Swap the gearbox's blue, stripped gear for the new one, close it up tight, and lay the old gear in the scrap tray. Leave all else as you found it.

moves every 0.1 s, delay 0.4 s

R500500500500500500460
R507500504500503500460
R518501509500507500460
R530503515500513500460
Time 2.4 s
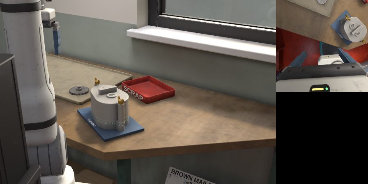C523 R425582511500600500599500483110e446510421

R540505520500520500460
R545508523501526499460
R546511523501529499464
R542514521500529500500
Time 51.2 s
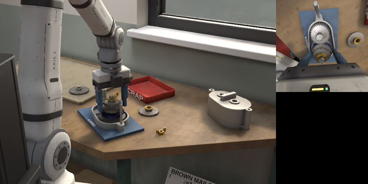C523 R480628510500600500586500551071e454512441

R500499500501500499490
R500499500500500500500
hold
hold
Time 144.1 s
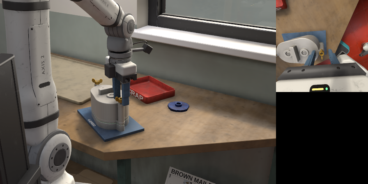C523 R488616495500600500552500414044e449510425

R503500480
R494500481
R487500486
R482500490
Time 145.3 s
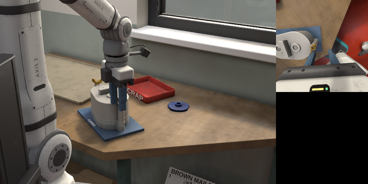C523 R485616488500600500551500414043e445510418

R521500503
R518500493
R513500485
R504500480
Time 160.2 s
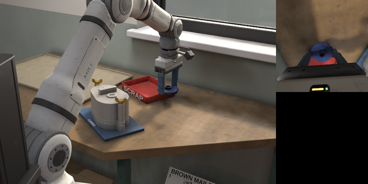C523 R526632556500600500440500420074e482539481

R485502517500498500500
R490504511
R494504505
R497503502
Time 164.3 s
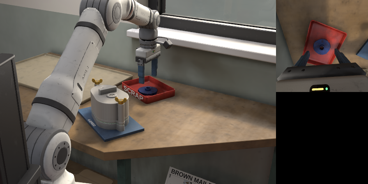C523 R510627576500600500448500414086e475546492

R489485471
R489493470
R491496474
R493498479
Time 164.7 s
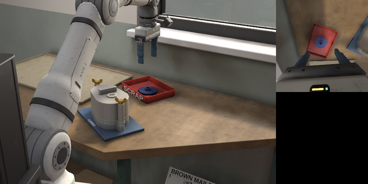C523 R509607573500600500448500414086e473540487

R495498484
R497499491
hold
hold
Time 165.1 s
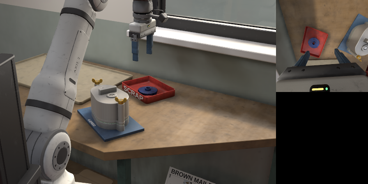C523 R504602562500600500448500414086e469530476

hold
hold
hold
hold
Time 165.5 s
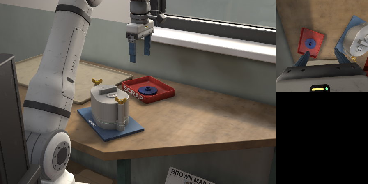C523 R502602557500600500448500414086e467527472

hold
hold
hold
hold
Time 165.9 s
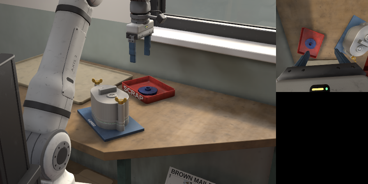C523 R502602557500600500448500414086e467527472

hold
hold
hold
hold
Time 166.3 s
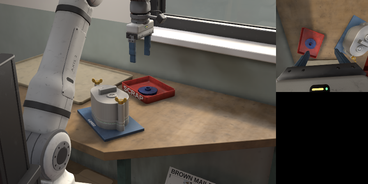C523 R502602557500600500448500414086e467527472

done
